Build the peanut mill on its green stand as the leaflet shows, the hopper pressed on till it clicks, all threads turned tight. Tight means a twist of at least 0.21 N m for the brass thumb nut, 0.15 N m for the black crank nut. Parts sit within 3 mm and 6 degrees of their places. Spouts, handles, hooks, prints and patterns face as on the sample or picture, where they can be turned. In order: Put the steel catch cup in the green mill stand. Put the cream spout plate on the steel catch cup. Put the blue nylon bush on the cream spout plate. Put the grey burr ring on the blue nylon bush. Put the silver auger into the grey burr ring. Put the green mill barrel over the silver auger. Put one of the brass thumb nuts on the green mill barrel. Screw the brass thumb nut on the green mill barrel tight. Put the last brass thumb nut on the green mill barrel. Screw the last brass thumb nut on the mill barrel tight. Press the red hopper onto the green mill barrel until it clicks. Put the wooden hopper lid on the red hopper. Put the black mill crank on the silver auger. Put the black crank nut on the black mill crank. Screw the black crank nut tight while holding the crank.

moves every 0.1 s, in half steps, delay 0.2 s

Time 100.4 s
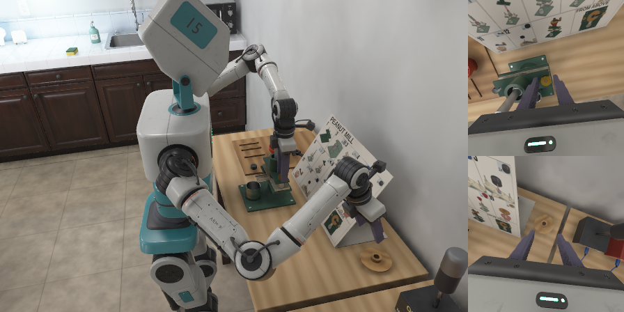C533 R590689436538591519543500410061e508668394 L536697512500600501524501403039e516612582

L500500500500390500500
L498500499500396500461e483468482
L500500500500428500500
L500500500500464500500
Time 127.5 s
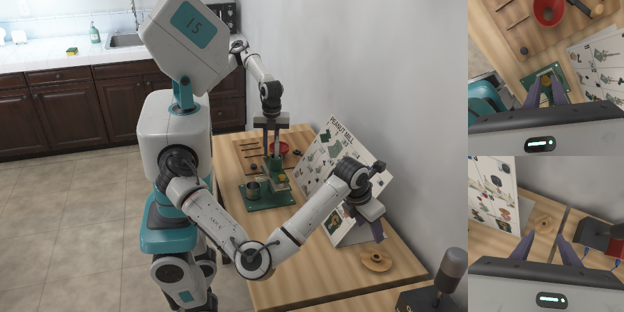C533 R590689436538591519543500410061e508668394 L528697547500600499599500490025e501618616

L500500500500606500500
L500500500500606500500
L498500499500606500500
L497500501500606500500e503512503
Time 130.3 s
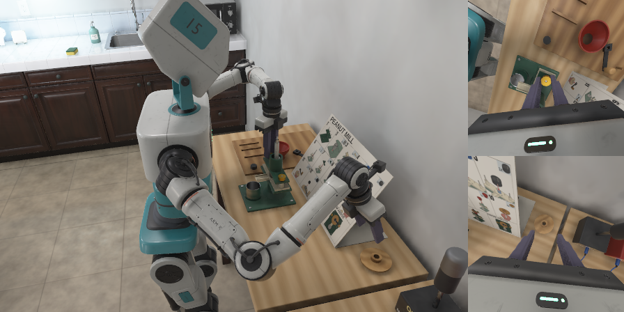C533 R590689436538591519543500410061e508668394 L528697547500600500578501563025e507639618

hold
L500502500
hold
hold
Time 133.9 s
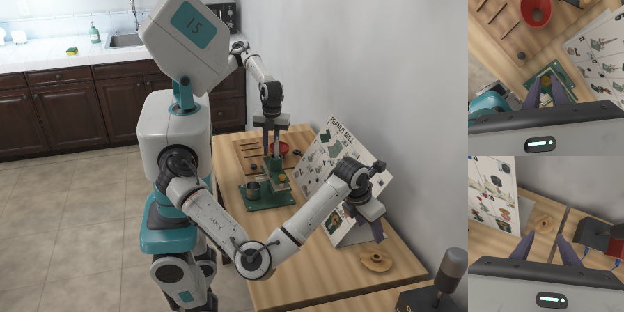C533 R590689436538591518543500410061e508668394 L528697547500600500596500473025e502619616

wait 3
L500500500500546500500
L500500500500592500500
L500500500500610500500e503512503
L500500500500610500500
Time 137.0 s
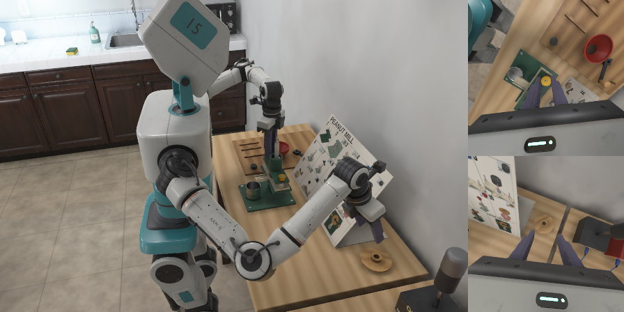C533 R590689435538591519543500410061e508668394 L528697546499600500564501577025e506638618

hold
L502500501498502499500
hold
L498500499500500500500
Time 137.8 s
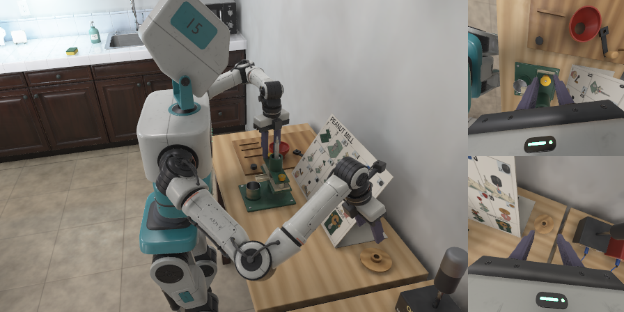C533 R590689436538591519543500410061e508668394 L528697547500600499586500550039e506640618

L501500498500408500500
L501500498500390500500
L500500500500390500500
L500500500499390502500
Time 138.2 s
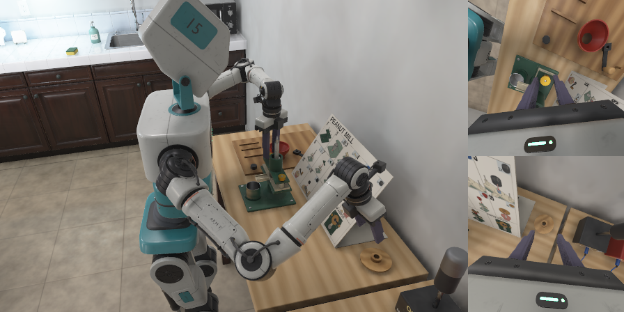C533 R590689436538591519543500410061e508668394 L528697547500600500565500576039e506638618

L500500500499388502500e497488501
L500500500500388500500
L500500500500390500500
L500500500500390500500e494484504
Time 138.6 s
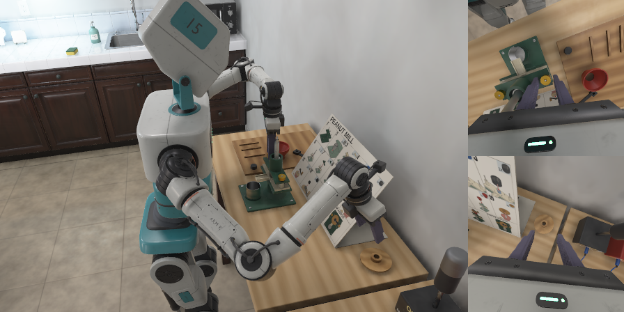C533 R590689436538591519543500410061e508668394 L529697547500600500487500599039e506636618

L500500500500388500500
L500498500500388500500
L500500500499390502500
L500500500498390499500e495486502
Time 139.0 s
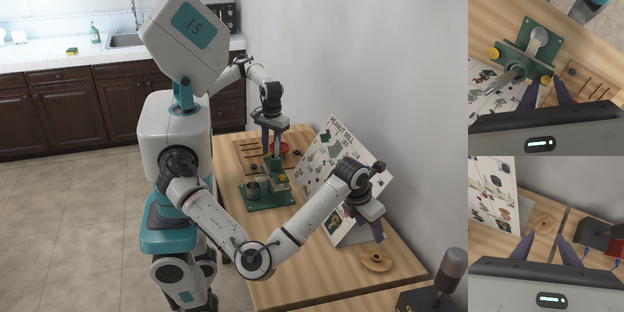C533 R590689436538591518543500410061e508668394 L529697547500600500418500557039e505633618

L500500500500388500500
L500500500500388500500
L500500500500390500500
L500500500500390500500e496484500
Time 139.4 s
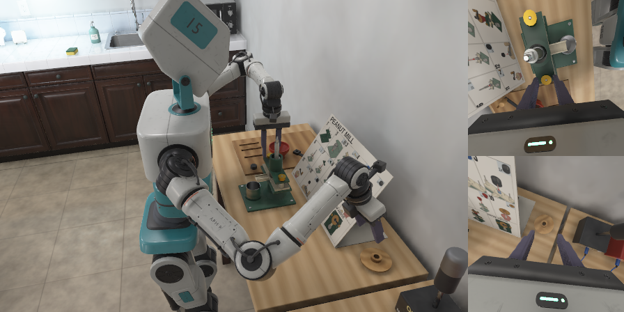C533 R590688436538591519543500410061e508668394 L528697547500600500403500477039e505630618

L500500500500390500500
L500498500500390500500
L500500500500388500500e494482500
L500500500500388500500
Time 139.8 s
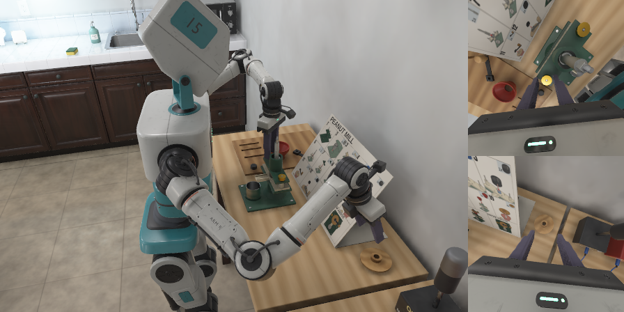C533 R590689436538591519543500410061e508668394 L529697547500600500452500413039e504627618

L500500500500390500500
L500500500500390500500
L500500500500388500500e494480498
L500498500500388500500
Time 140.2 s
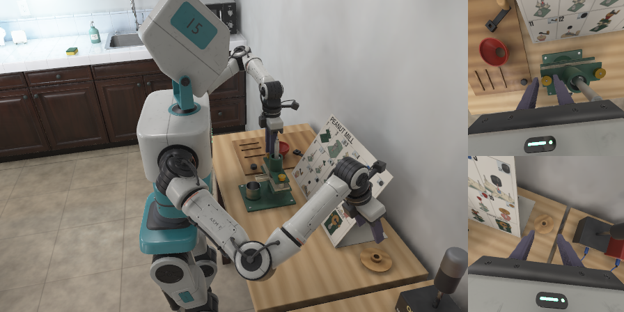C533 R590689436538591518543500410061e508668394 L529697547500600500542500409039e503623617

L500500500500396500461
L500500500500430500500
L500500500499466502500
L500500500500486500500
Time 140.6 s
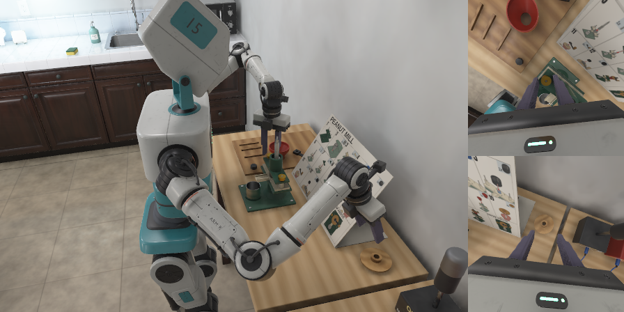C533 R590689436538591519543500410061e508668394 L529697547500600500591500459039e502620617

L500500500500496500500
hold
hold
hold
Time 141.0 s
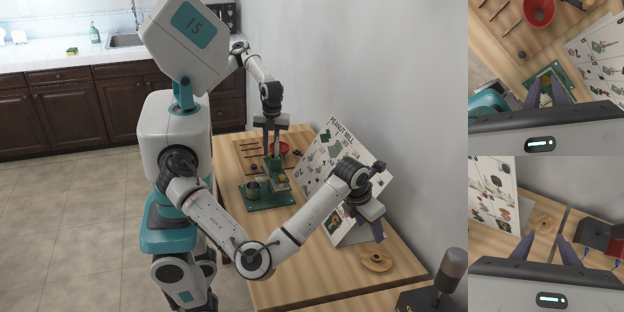C533 R590689436538591519543500410061e508668394 L528697547500600500597500475025e502620616

hold
L500500500500546500500e500500500
L500500500500594500500
L500500500500610500500
L500500500500610500500
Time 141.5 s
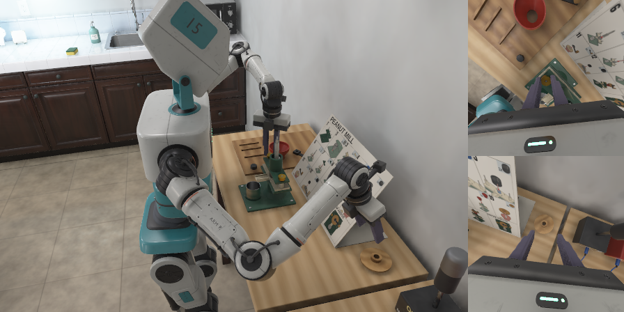C533 R590689436538591519543500410061e508668394 L529697547500600500588500453025e502620616

L500500500500610500500
L497500501498612499500e500512504
L497500501498612499500
L497500503500612500500
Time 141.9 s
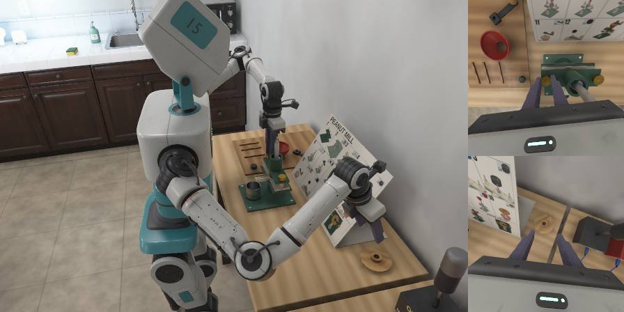C533 R590689436538591519543500410061e508668394 L529697546500600500524500403025e503624617

L498500504500610500500
L498500504500610500500
L498500504500612500500e501510503
L498500506500612500500
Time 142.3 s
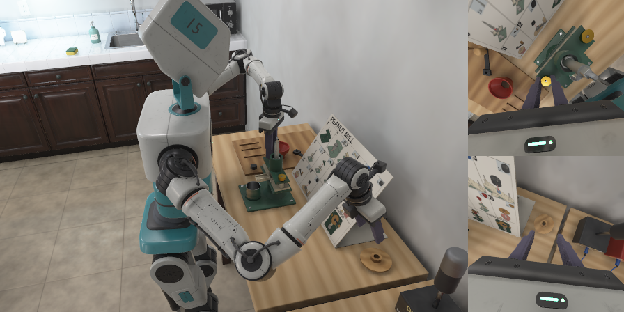C533 R590689435538591519543501410061e508668394 L529697546500600499444500417025e504628618

L500500506503610499500
L500500506503610499500
L501500507503610499500
L501500507501610498500e500506500
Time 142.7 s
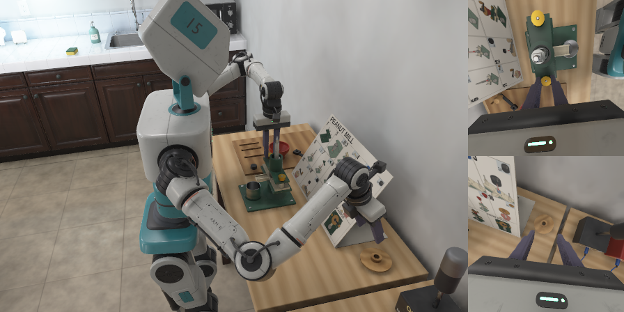C533 R590689435538591519543501410061e508668394 L528697546500600499401500486025e505631618

L501500507501612498500
L502500505501612498500
L504500506502610496500
L504500506502610496500
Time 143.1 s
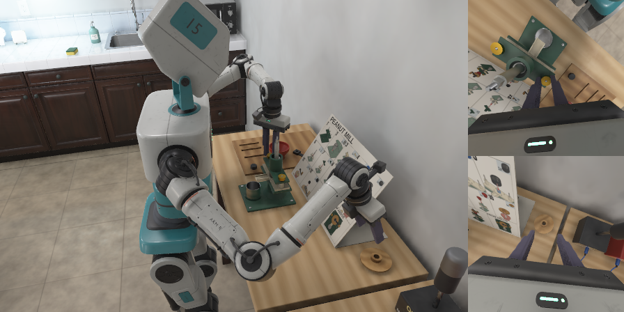C533 R590689435538591519543501410061e508668394 L528697546499600499424500564025e505633618

L504500506501610498500e498504504
L505500504501610498500
L505500504499612497500
L505500504499612497500
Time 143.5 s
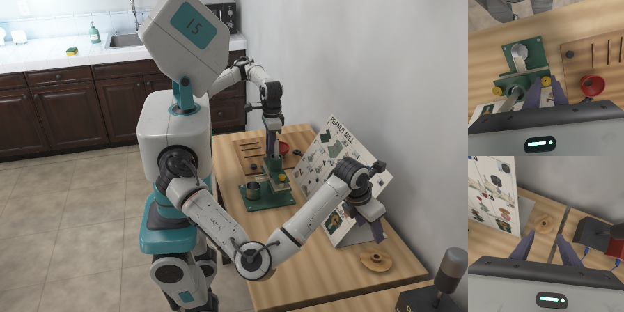C533 R590689435538591519543500410061e508668394 L528697546499600500496500600025e506636618

L506500502499610497500
L504500502501604498514e502506501
L504500502501572498500
L504500502499536497500
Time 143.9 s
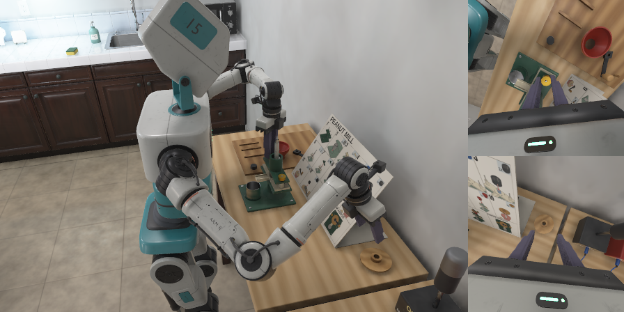C533 R590688436538591519543500410061e508668394 L528697547499600500571501570025e506639618

hold
L504500502501502498500
hold
L499500497500500500500
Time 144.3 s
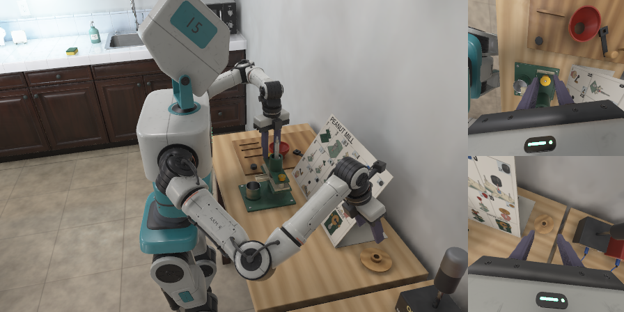C533 R590689436538591519543500410061e508668394 L529697547500600499587500550039e506639618

hold
hold
L500500500
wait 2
L500500500500454500500
L500500500500406500500e497488501
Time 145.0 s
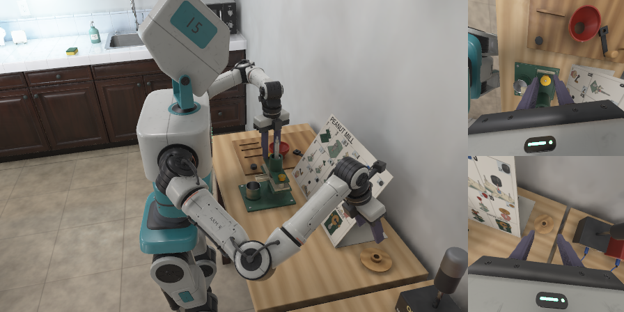C533 R590689436538591519543500410061e508668394 L529697547500600500587500550039e507639618

L500500500500390500500
L500500500499390502500
L500500500499390502500
L500498500500388500500e495482502
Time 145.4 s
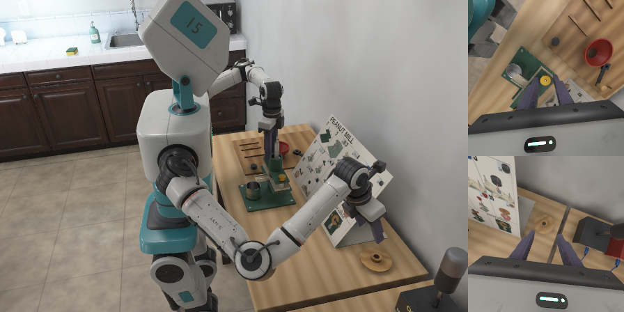C533 R590689436538591518543500410061e508668394 L528697547500600500539500592039e506638618

L500498500500388500500
L500500500500390500500
L500502500500390500500
L500500500500388500500
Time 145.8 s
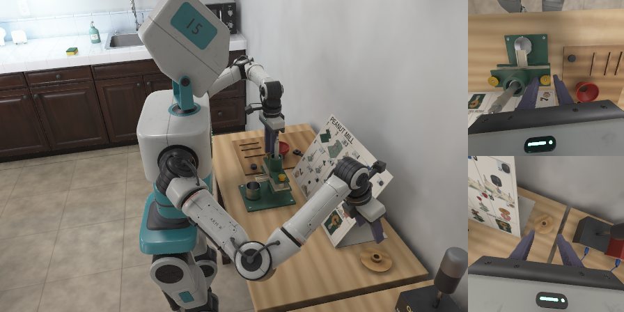C533 R590689436538591519543500410061e508668394 L529697547500600500457500590039e506635618

L500498500500388500500e497486501
L500500500499390502500
L500500500497390501500
L500500500500390500500e495486502
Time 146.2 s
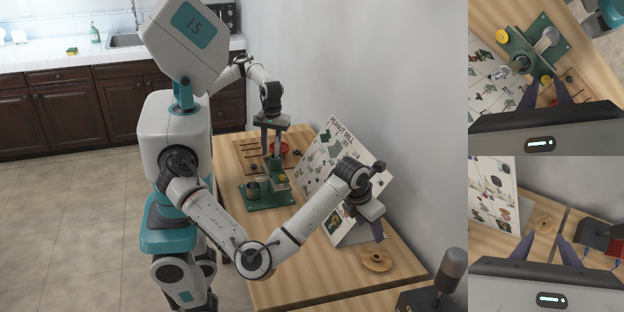C533 R590688436538591519543500410061e508668394 L529697547500600500404500529039e505633618

L500500500500390500500
L500500500500388500500
L500500500500388500500e496484498
L500500500500390500500
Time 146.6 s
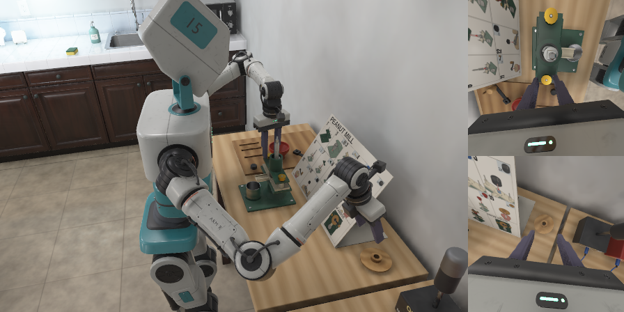C533 R590689436538591519543500410061e508668394 L529697547500600499414500449039e505630618

L500500500500390500500
L500500500500388500500e494482498
L500500500500388500500
L500498500500390500500
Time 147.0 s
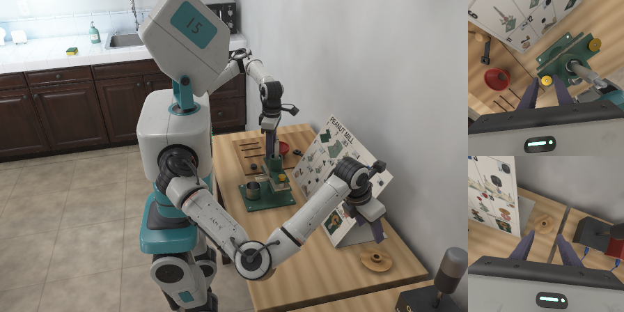C533 R590689436538591519543500410061e508668394 L529697547500600499481500402039e504627618

L500498500499390502500
L500500500499390502500e495480496
L500500500500388500500
L500500500500396500461
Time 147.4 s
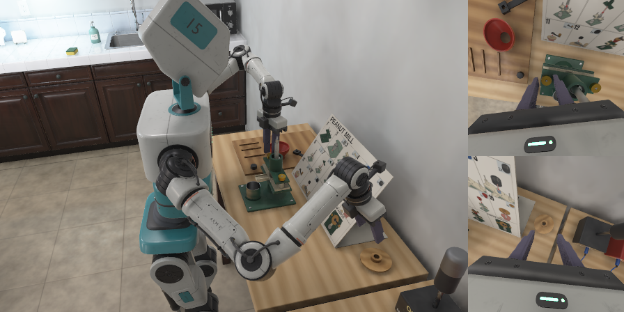C533 R590689436538591519543500410061e508668394 L529697547500600499560500420039e503624617

L500500500500428500500
L500500500500464500500
L500500500500488500500
hold
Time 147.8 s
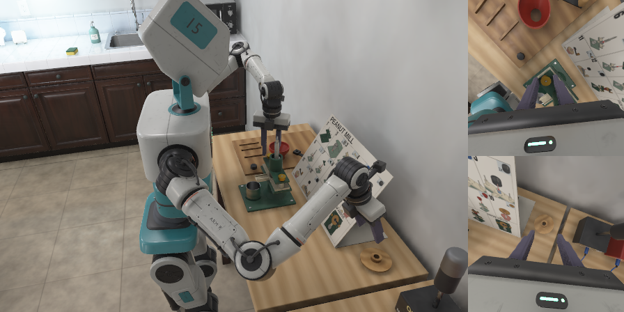C533 R590689436538591519543500410061e508668394 L529697547500600499596499471039e502620617

hold
hold
hold
L500500500500544500500
L500500500500588500500
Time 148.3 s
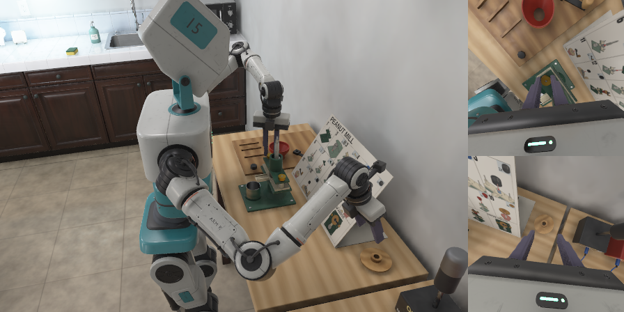C533 R590689436538591519543500410061e508668394 L528697547500600499597500474025e502620617

L500500500500604500500e504512502
L500500500500606500500
L500500500501606498500
L497500501501606498500
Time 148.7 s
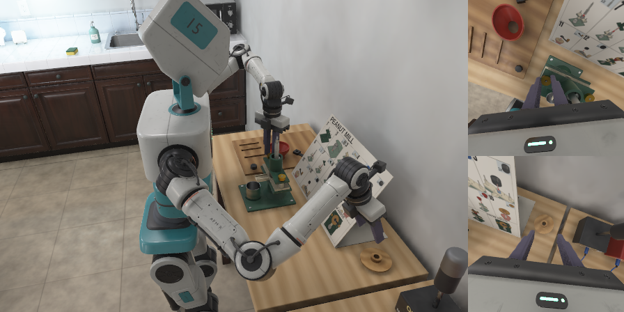C533 R590689436538591518543500410061e508668394 L529697546500600499564500423025e503622617

L497500501500606500500e503512503
L497500501500606500500
L498500504500606500500
L498500504500606500500
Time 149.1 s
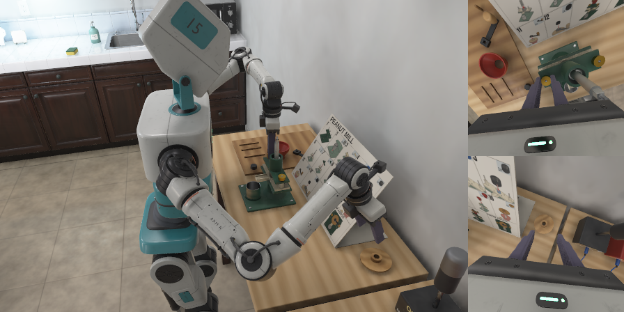C533 R590689435538591519543501410061e508668394 L529697546500600499489499401025e504626618

L498500504500604500500e501510503
L498500506500604500500
L500500506503606499500
L500500506503606499500
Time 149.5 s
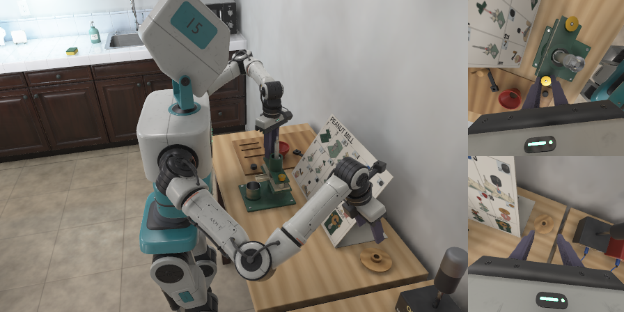C533 R590689435538591519543501410061e508668394 L529697546500600499422499438025e504629618

L500500506503606499500
L501500507501606498500e500504500
L501500507501606498500
L501500507502604496500
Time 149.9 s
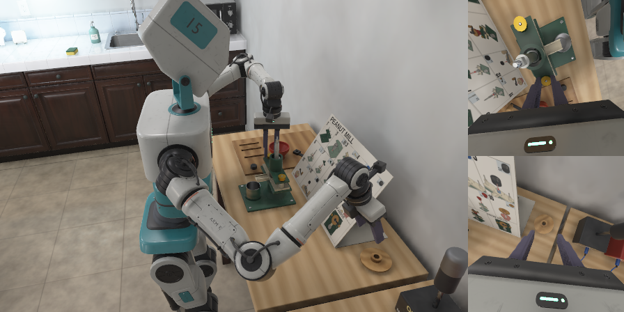C533 R590689435538591519543501410061e508668394 L528697546499600499401500513025e505632618

L504500506502604496500
L504500506501602498500
L504500506501584498500
L504500506501562498500
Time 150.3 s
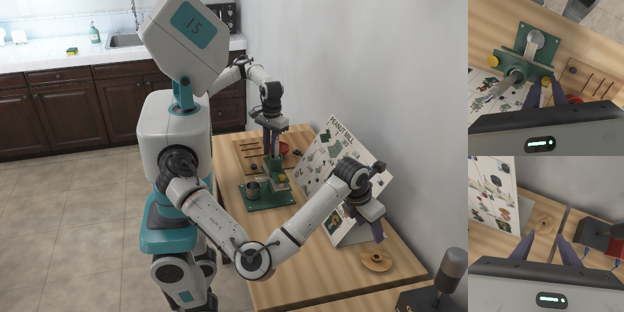C533 R590689435538591519543501410061e508668394 L528697546499600499440500580025e506634618

L505500504501536498500e497494503
hold
L505500504
hold
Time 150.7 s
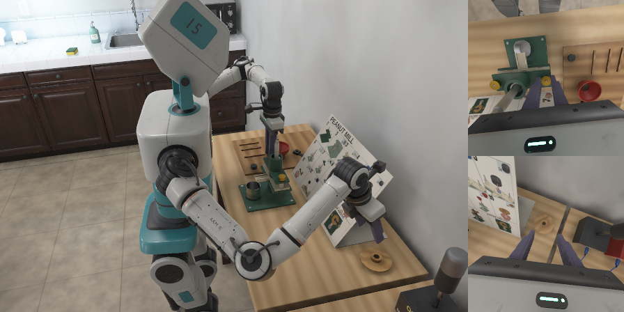C533 R590689435538591519543500410061e508668394 L528697546499600499474500596025e506636618

L505500504501506498500
L505500504501526498500
L505500504501544498500
L505500504501534498500
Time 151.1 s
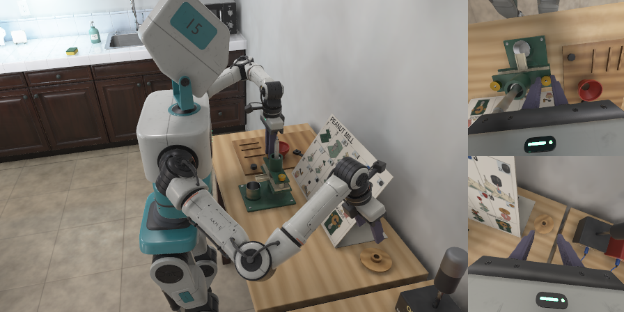C533 R590689435538591519543500410061e508668394 L528697546499600499478500597025e506635618

L505500504501516498500
hold
hold
L500500500500500500500
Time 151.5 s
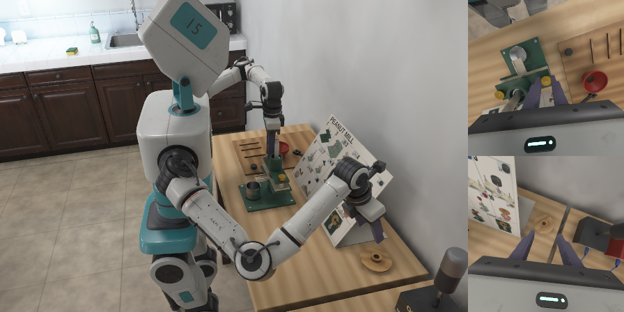C533 R590689435538591519543500410061e508668394 L528697546499600499496501600025e506636618

hold
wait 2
L502500501500500500517
hold
hold
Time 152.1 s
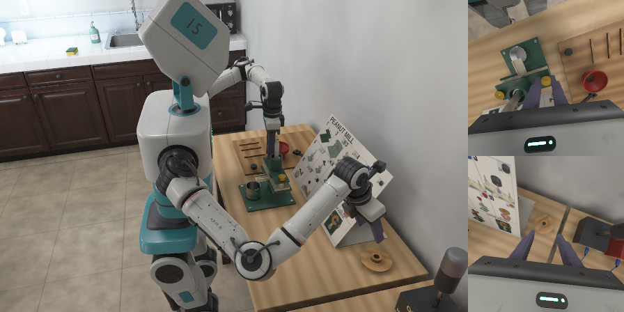C533 R590689436538591519543500410061e508668394 L528697546499600499496501600025e506636618

hold
hold
hold
L501484503499496497500
L503470503500488496500
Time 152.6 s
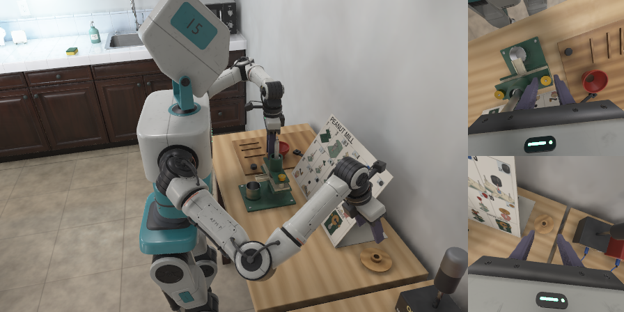C533 R590689436538591519543500410061e508668394 L528697546499600499496501600042e506636618

L503468503500472496500
L502476505497460497500
L504482510497456497500
L505488515497456497540
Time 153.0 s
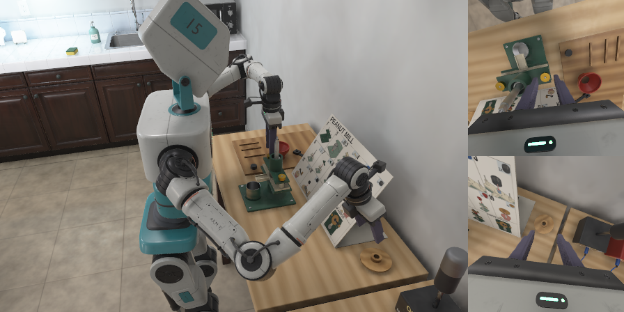C533 R590689436538591519543500410061e508668394 L529691547502600499481502598042e505634619

L507492520497452497540
L509494525498446495540
L509498525496438494540e476492521
L510502523496430494540e476490521
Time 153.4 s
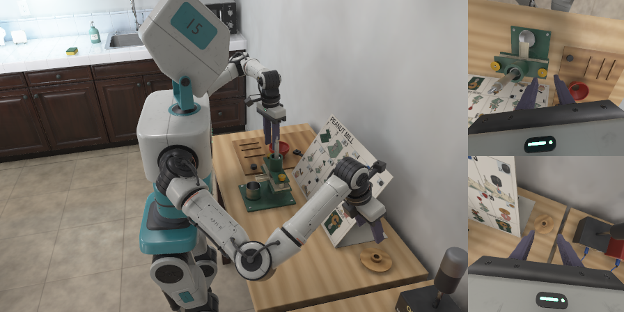C533 R590689436538591519543500410061e508668394 L530689551505600498448505585052e502632622

L509506525496426494536
L510508528494424493500
L511510532494424493500
L512512535494422493500
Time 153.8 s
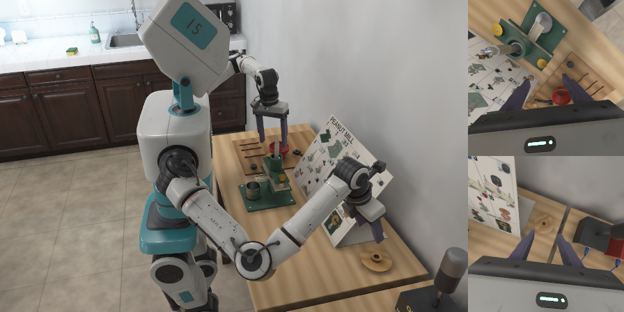C533 R590689436538591519543500410061e508668394 L532690556511599499412510547097e497631626

L512514535494422493500
L511516537492424493500
L512520539488424493500e465506527
L514520540484424491500e460510529
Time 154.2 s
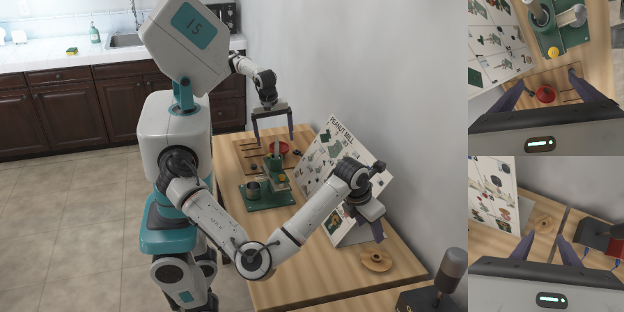C533 R590689436538591519543501410061e508668394 L535692564516599502402516490118e493633630

L514520540483426489500
L513520538482426491500
L514520536482426491500
L514518536482424491500
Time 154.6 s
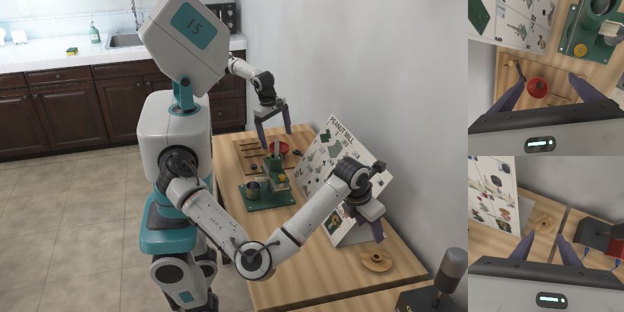C533 R590689436538591519543501410061e508668394 L538697573522597501425518437118e485636635

L510518534484424491500
L509518530484426491500
L510518528483426489500e482508508
L509518530485428490500e481504510
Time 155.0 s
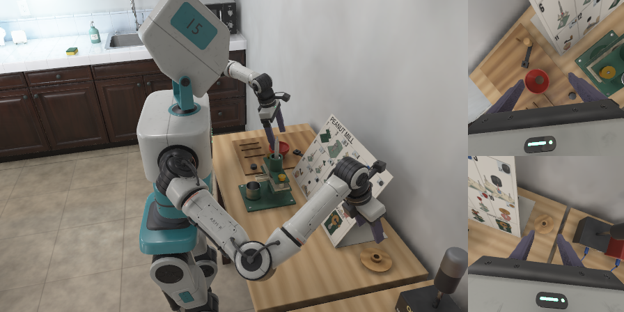C533 R590689436538591519543500410061e508668394 L540701580528596503473511404118e478640639

L512524535488448493500
L512534539493470497500
L507534531498486499500
L504526517
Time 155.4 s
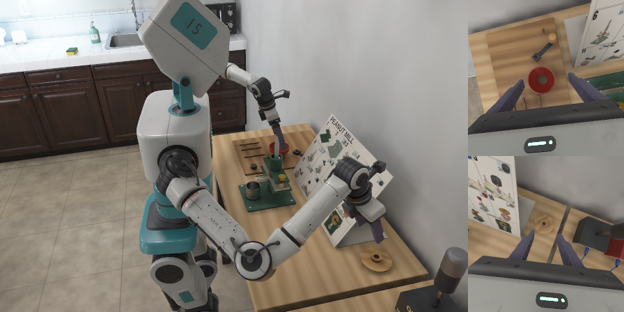C533 R590689436538591519543500410061e508668394 L543706587532595506518501402118e474642641

L502514505
hold
hold
hold
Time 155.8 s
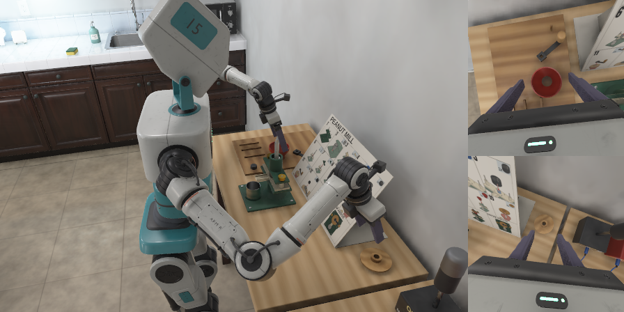C533 R590689436538591519543500410061e508668394 L543711591532595507521500402118e472644642

hold
L500514500
L500528500
L499536502
L499534502500500500460
L498526499500500500460
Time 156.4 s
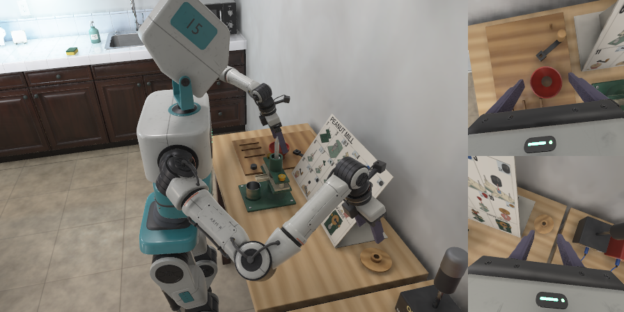C533 R590689436538591519543500410061e508668394 L543714591532595507521500402118e472645642

L500514500498500499460
L500506500
L500502500500500500500
L500500500502500501460
